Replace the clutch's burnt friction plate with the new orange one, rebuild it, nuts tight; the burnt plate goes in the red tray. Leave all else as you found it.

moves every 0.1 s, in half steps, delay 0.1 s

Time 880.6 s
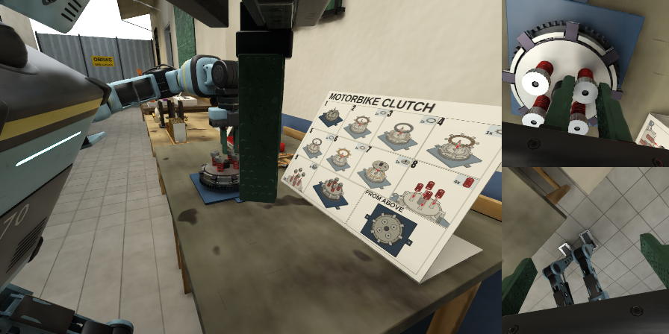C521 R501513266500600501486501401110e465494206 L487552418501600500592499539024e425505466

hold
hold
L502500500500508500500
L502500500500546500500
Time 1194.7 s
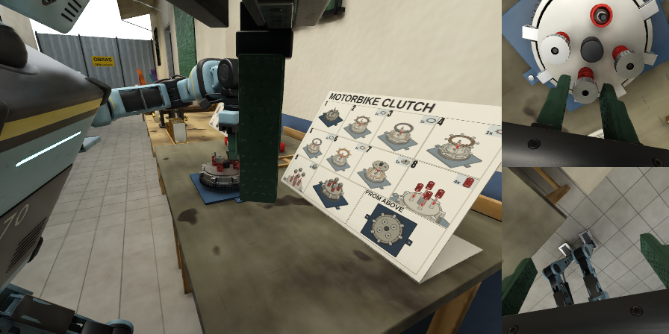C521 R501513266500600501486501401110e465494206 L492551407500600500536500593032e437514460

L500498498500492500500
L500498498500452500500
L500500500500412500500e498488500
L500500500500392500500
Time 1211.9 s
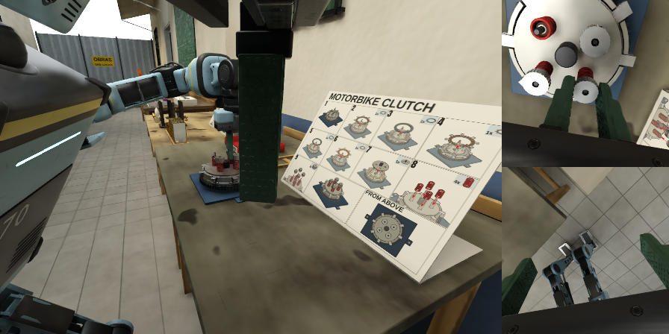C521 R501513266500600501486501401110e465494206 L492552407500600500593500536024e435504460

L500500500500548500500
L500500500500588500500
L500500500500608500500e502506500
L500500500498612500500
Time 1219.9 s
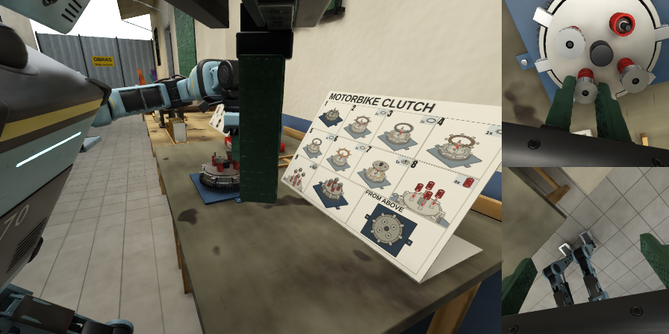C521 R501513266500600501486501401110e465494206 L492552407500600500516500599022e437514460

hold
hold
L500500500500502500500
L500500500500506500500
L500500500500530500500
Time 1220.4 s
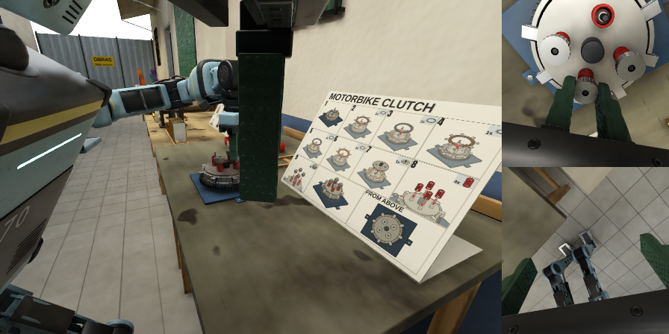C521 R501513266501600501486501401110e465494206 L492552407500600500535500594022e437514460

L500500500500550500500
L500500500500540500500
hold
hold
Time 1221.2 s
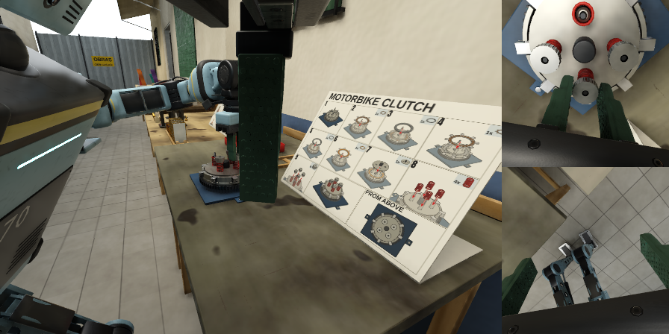C521 R501513266500600501486501401110e465494206 L492552407500600500557500582033e437515460

hold
L500492500
L500480500e500482498
L497470506500492500500
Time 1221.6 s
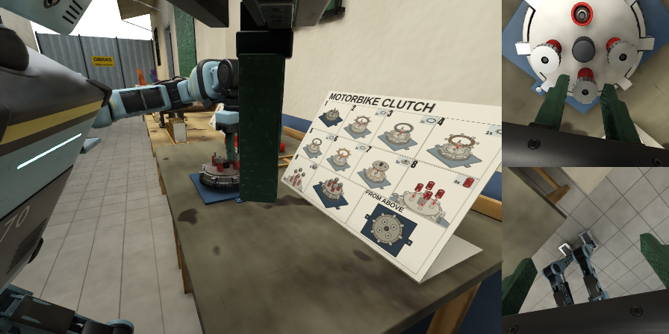C521 R501513266500600501486501401110e465494206 L492551407500600500558500582034e437515460

L488470521500482500500
L474480545500474502500
L462490566500472500500
L456498579500472500500
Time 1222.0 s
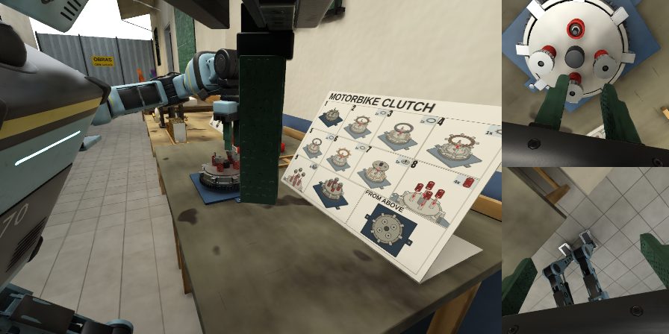C521 R501513266500600501486501401110e465493206 L488546414500600500546500589034e433512463

L452500585500472500500
L452500585500472500500
L452500585500474502500
L456510583500474502500
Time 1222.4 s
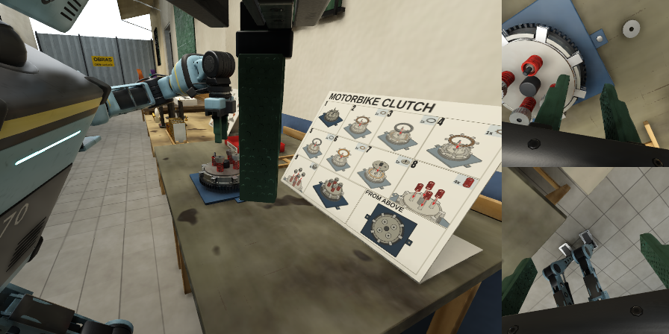C521 R501513266500600501486501401110e465493206 L477546432500600500526500597034e416514471

L457528577500472500500
L466548560500472500500
L481562534500472500500
L493562513502472500500
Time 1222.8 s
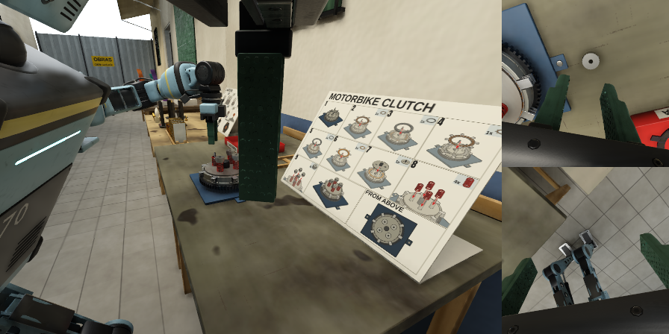C521 R500513266501600501486501401110e465493206 L469553447500600499506501600034e400517475

L498548502502472500500
L500530500500454500500e494498503
L500512500500420500500
L500500500500422500500
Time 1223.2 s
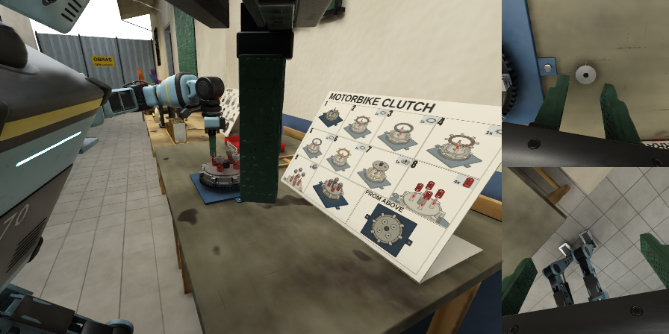C521 R501513266500600501486501401110e465494206 L469562448500600500475500597034e397518475

L500500500500460500500
hold
L500500500500498500500
hold
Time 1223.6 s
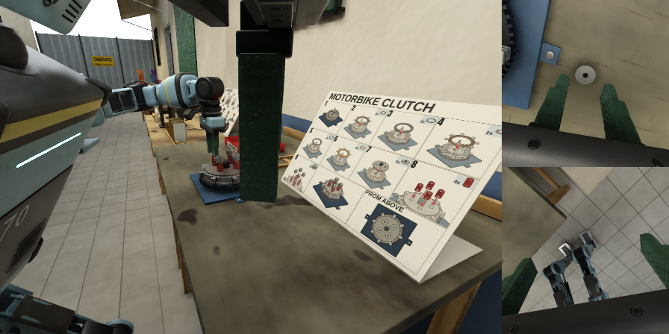C521 R501513266500600501486501401110e465494206 L469562448500600500449500586034e397518475

hold
L500524500
L500548500
L500550500
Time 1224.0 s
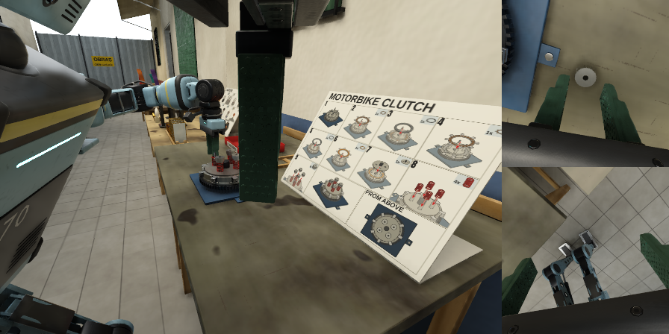C521 R501513266500600501486501401110e465494206 L469565448500600500449500586034e397519475

L500538500
L500522500
L500508500
L500502500
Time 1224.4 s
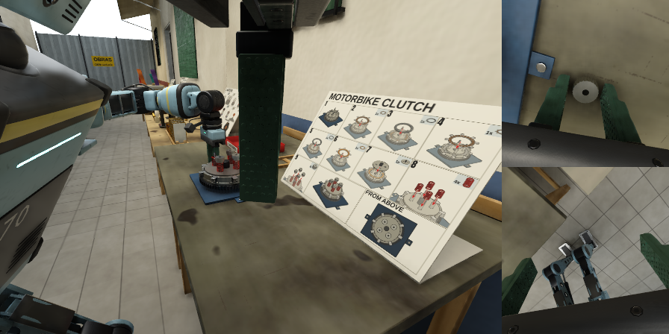C521 R501513266500600501486501401110e465494206 L469572448500600500449500586034e396521475

L500500500500500500476
hold
hold
hold
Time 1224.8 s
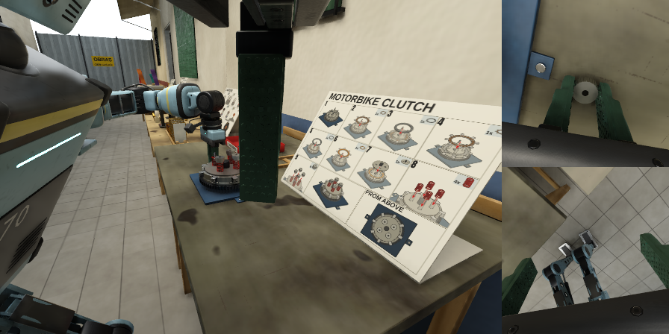C521 R501513266500600501486501401110e465494206 L469572448500600500449500586024e396521475

L500500500
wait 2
L500478500500488500500
L500454500500478500500
L500430500500472500500
L502414498500472502500
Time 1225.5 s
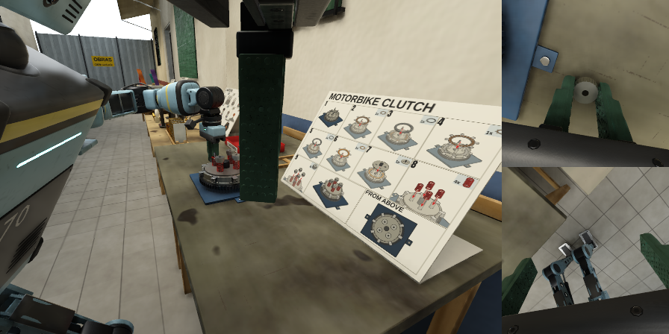C521 R501513266500600501486501401110e465494206 L469568448501600500442500581024e396520475

L503404488500472502500
Re500498500 L505408473500472502500e534470495
L513432444502472500500
L518462416502472500500
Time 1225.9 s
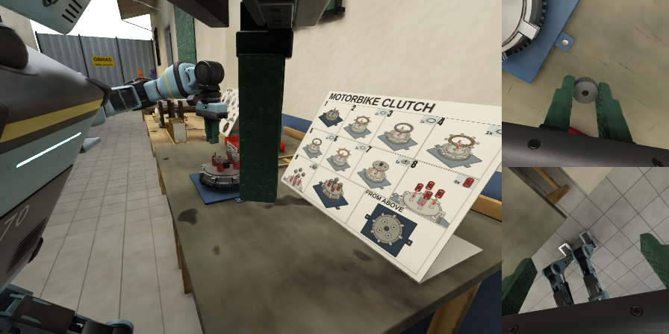C521 R501513266500600500486501401110e465494206 L469548445500600500426500567024e401515475

L518486400500472502500
L518496398498472500500
L519502406500472500500e564486476
L516506418500472500500e560482474
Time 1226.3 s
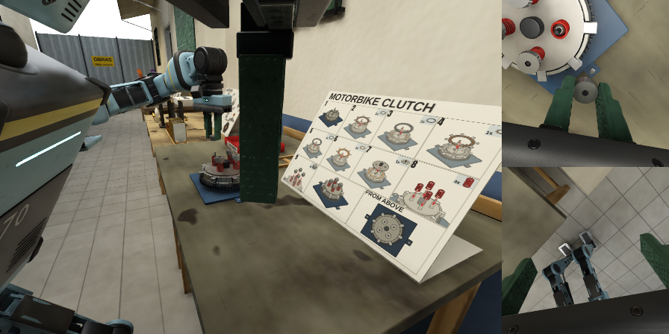C521 R501513266500600501486501401110e465494206 L473543425500600500414500550024e415512471

L511516449500472500500
L504526478498466500500
L500522496498436500500
L498508502500406500500
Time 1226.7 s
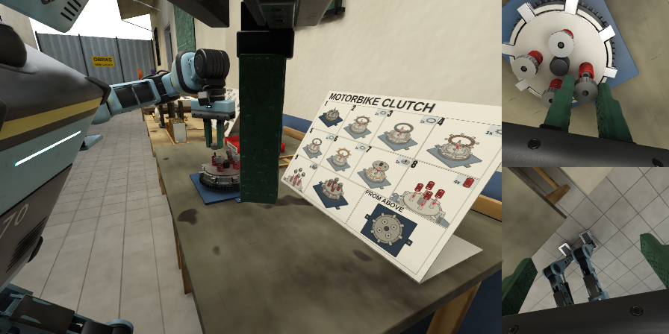C521 R501513266500600501486501401110e465493206 L476547413500600500404500530024e424511467

L500500500502392500500e496492500
L500498500502388500500
L500498500500388500500
L500500500500388500500e496492500
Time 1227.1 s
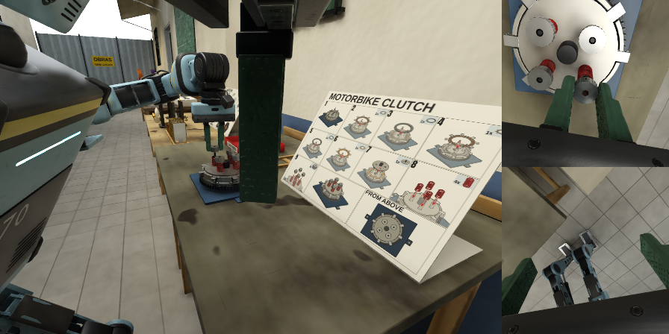C521 R501513266500600501486501401110e465494206 L476548413500600500410500456024e423510468

L500500500500388500500
L500500500502386500500
L500500500500388500500e498488498
L500500500500388500500
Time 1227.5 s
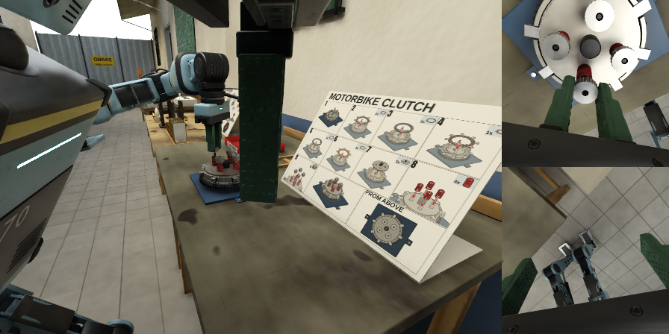C521 R501513266500600501486501401110e465494206 L476548413500600500473500404024e423509468

L500498500500388500500
L500500500500388500500
L500500500500388500500e498490498
L500500500500386500500
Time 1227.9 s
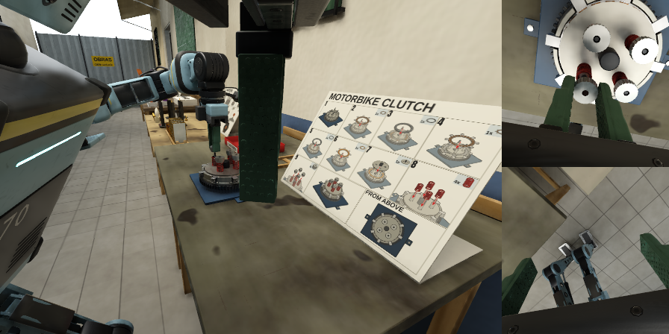C521 R501513266500600501486501401110e465494206 L476548413500600500553500415024e422507468

L500498500500386500500
L500500500500388502500e500490498
L500500500500388502500
L500500500502396500500
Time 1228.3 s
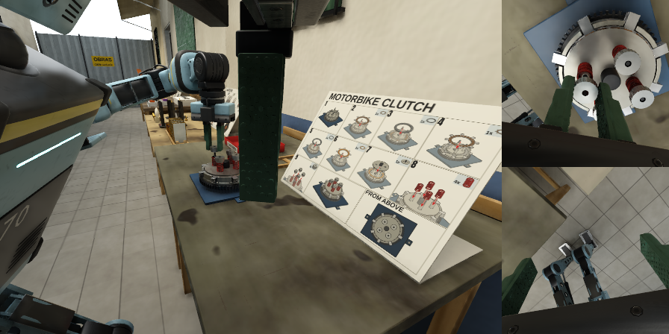C521 R501513266500600501486501401110e465494206 L476548413500600500599500483024e422505468

L500500500502434500500
hold
hold
hold
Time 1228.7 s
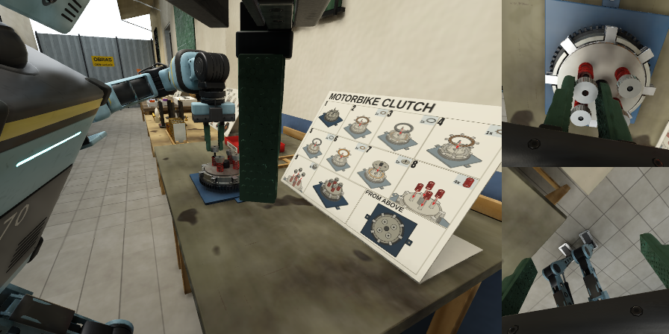C521 R501513266500600501486501401110e465494206 L476548413500600500595500533024e422504467

L500502502
L498504504
L498508504
L500510502
L500512500500498500500
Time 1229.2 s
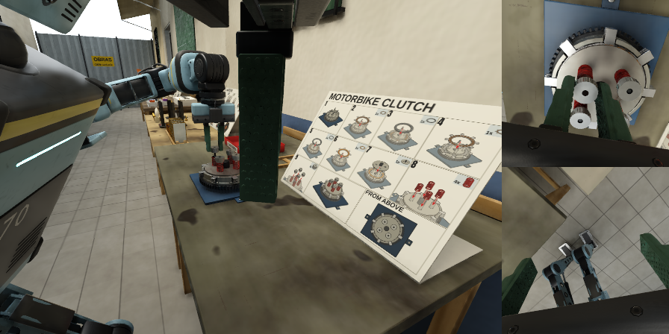C521 R501513266500600501486501401110e465494206 L476549414500600500595500532024e421505468

L500510500
L500508500
L500506500
hold
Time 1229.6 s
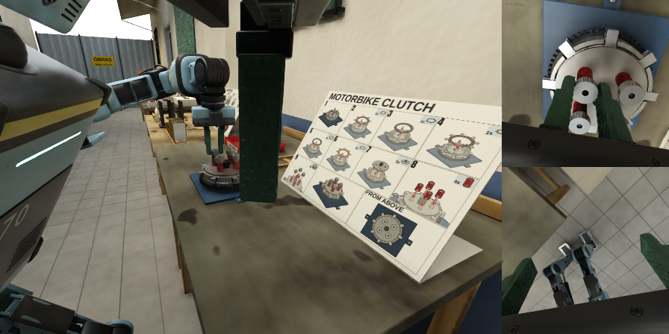C521 R501513266500600501486501401110e465494206 L476551414500600500594500533024e421506468

hold
L500502500500548500500e500500500
L500502500500594500500
L500502500498612500500e500502500
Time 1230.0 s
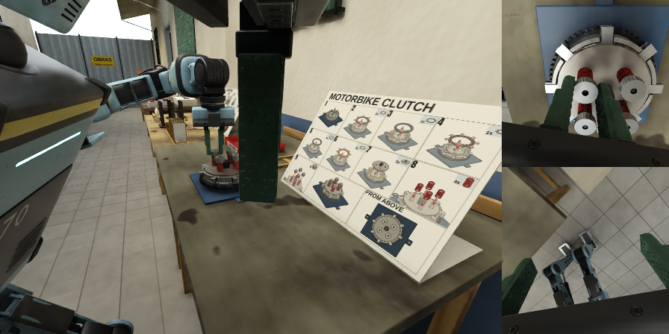C521 R501513266500600501486501401110e465494206 L476551414500600500599500510024e421506468

L500502500498612500500
L500502500498612500500
L500502500500612500500
L500502500500614500500e502504500
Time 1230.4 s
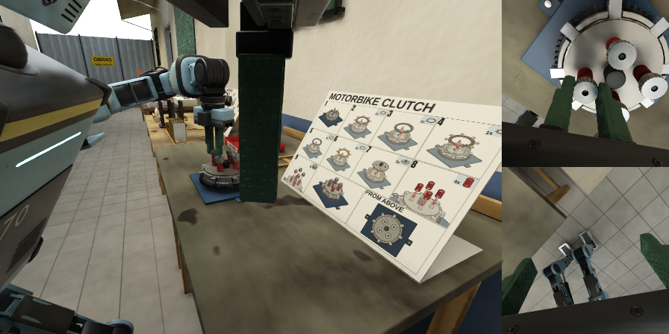C521 R501513266500600501486501401110e465494206 L476551414500600500574500433024e422507468

L500502500498612500500
L500502500498612500500
L500502500498612500500
L500500500500614500500e502506500
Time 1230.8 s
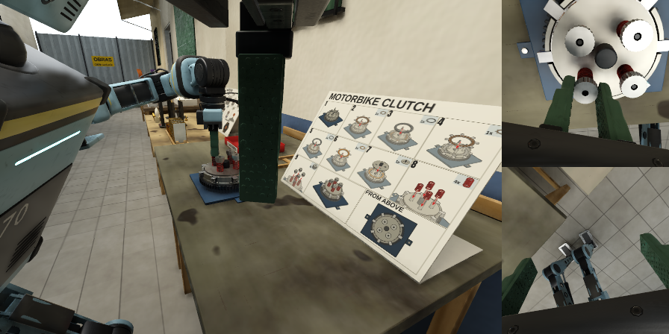C521 R501513266500600501486501401110e465493206 L476551413500600500501500400024e422509468

L500500500500614500500
L500500500498612500500e500502500
L500500500498612500500
L500500500498612500500
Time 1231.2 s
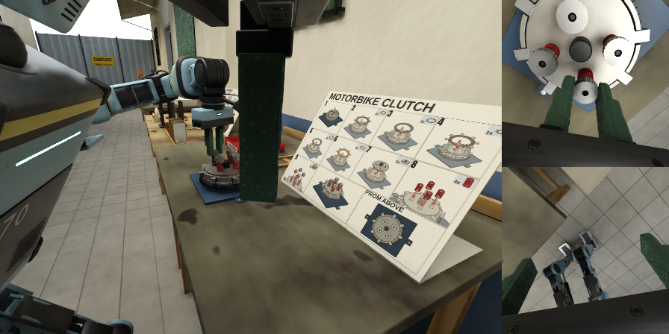C521 R501513266501600501486501401110e465494206 L476551413500600500426500433024e423510468

L500500500498612500500e498504500
L500500500498614500500
L500500500500612500500
L500500502500612500500
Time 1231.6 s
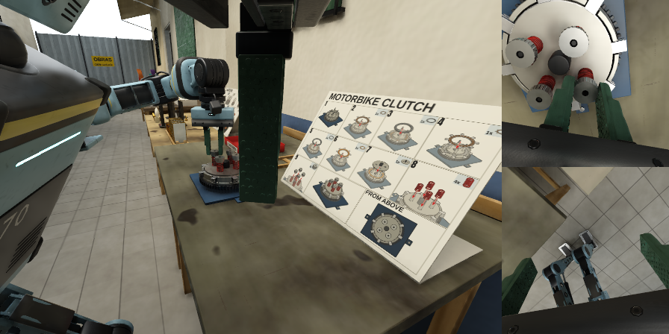C521 R501513266500600501486501401110e465494206 L476551413500600500401500510023e423511468

L500500500500614500500e502504500
L500500500500612500500
L500500500498614500500
L500500500498614500500e500502500
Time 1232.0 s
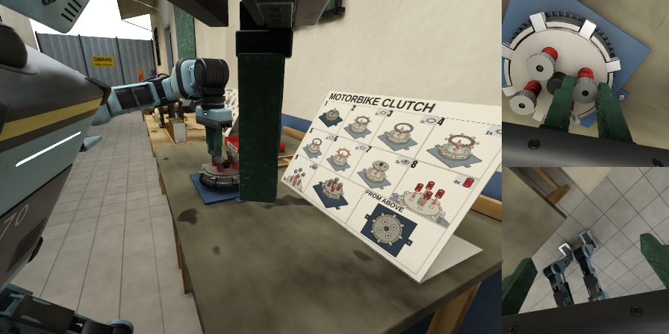C521 R501513266500600501486501401110e465494206 L476551413500600500441500581023e423513468

L502500500500612500500
L502500500500612500500
L502500500498606500500
L502500500498566500500
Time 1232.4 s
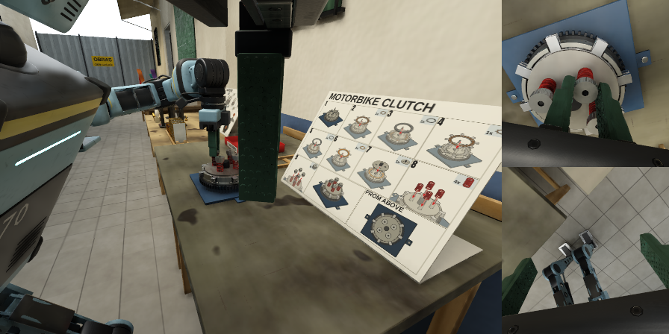C521 R500513266500600501486501401110e465493206 L476551413500600500520500598023e424514468

hold
L500500500500504498500
hold
hold
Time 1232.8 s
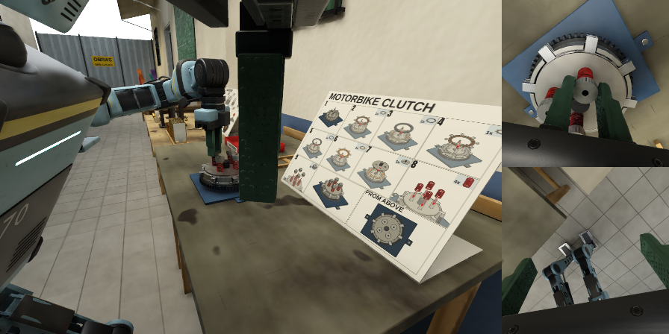C521 R501513266500600501486501401110e465494206 L476551413500600500539500592023e424515468

L502500500500500500510
L502500500500500500509
hold
hold
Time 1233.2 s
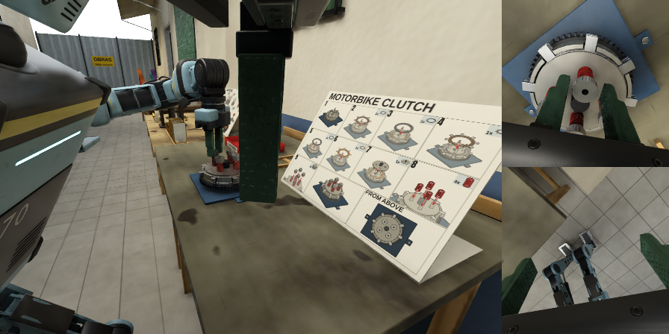C521 R501513266500600501486501401110e465494206 L476551413500600500539500592032e424515468

L498500500500492500500
L498500500500454500500e498492500
L500500500500412500500
L500500500500392500500
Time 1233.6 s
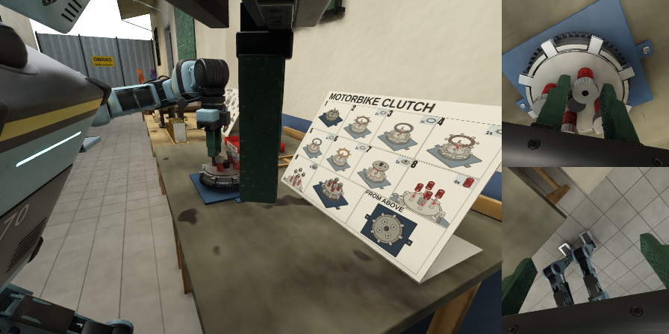C521 R501513266500600501486501401110e465494206 L476551413500600500517500599032e424514468

L500500500500386500500e498492500
L500502500500386500500
L500500500502388500500
L500500500502388502500e500488502
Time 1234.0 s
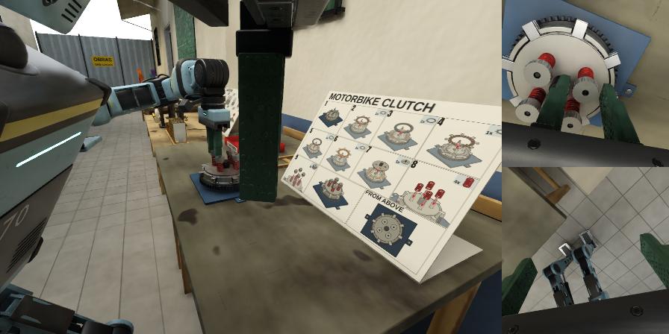C521 R501513266500600501486501401110e465494206 L476551413500600500438500578032e423513468

L500500500500388500500
L500500500500388500500
L500500500500388500500
L500500500500388500500e502494500
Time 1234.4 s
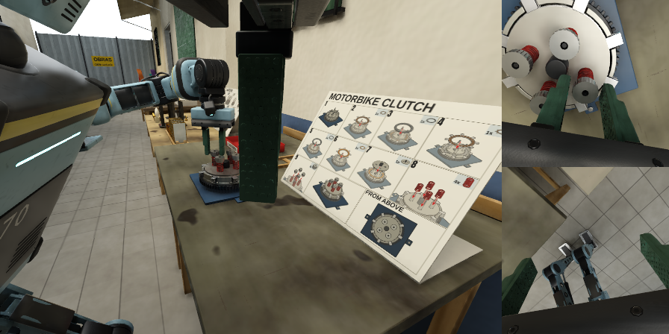C521 R501513266500600501486501401110e465494206 L476551413500600500400500507032e423512468

L500500500502386500500
L500500500502386500500e498490498
L500500500500388500500
L500498500500388500500
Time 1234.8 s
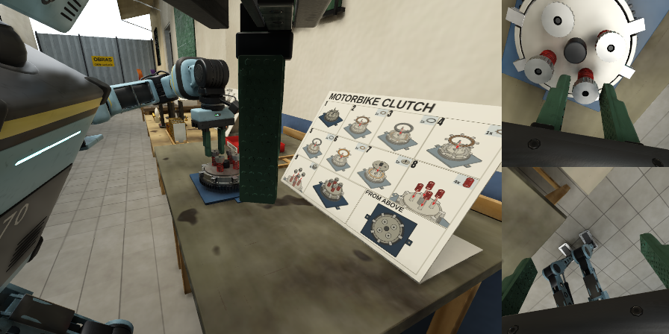C521 R501513266500600501486501401110e465494206 L476551413500600501429501430032e423510468

L500500500500388500500e500492498
L500502500500388500500
L500500500500388500500
L500500500500388500500e496490500
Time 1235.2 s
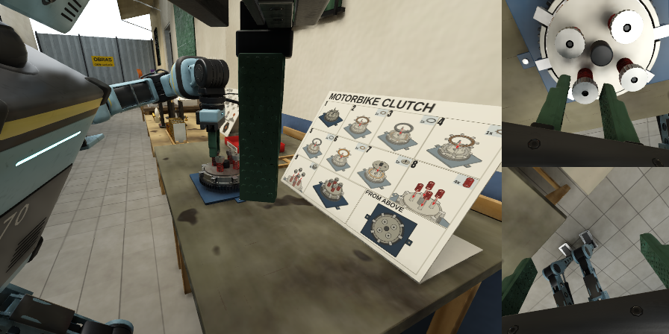C521 R501513266500600501486501401110e465494206 L476551413500600500504500400032e422509468

L500500500500388500500
L500498500500388500500
L500500500500388500500e496490500
L500500500500388500500
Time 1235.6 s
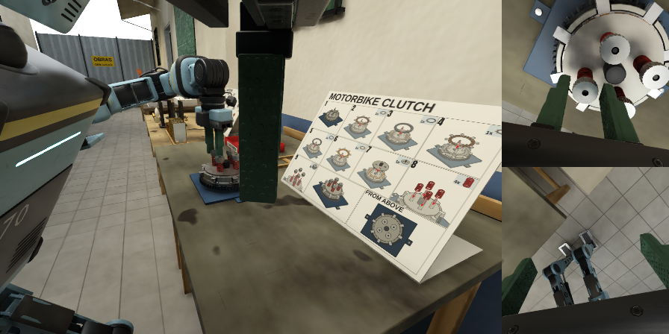C521 R501513266500600501486501401110e465494206 L476551413500600500577500436032e422508468

L500500500500388502500
L500500500500388502500
L500500500502394500500e498494500
L500500500502434500500
